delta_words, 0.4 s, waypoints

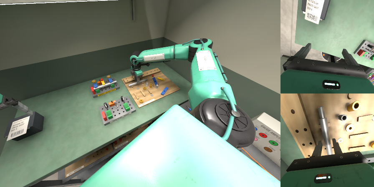R -28 529 613, 0 100 0, 47 0 -88, 36. L -510 347 161, 0 100 0, 77 0 64, 110. Base. Head -40 48. Camera 1440, 0 75 66, 100 0 0

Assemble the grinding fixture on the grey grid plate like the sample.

R down 17 L right 0 B500500500
